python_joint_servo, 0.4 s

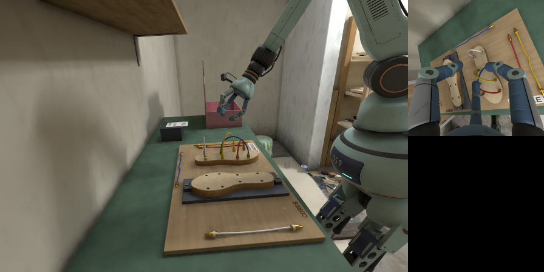R joints 29 14 126 86 30 42, 475 -134 196, 61 18 -77, -62 -49 -61, 46, tips 0 -36 147, 25 14 147, -25 14 147. Torso joints 289. Base. Camera 593 605 393, -4 -93 -36, -100 6 -5
arm.servo_j([0.498, 0.240, 2.207, 1.502, 0.521, 0.737])
arm.gripper.move(0.046)
arm.move_thumb(0.000, -0.036, 0.147)
arm.move_index(0.025, 0.014, 0.147)
arm.move_middle(-0.025, 0.014, 0.147)
torso.move(0.289)
base.move(0.000, 0.000, 0.000)

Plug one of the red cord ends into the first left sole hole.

arm.servo_j([0.567, 0.502, 2.153, 2.038, 0.622, 0.454])
arm.gripper.move(0.035)
arm.move_thumb(0.000, -0.028, 0.147)
arm.move_index(0.022, 0.014, 0.147)
arm.move_middle(-0.022, 0.014, 0.147)
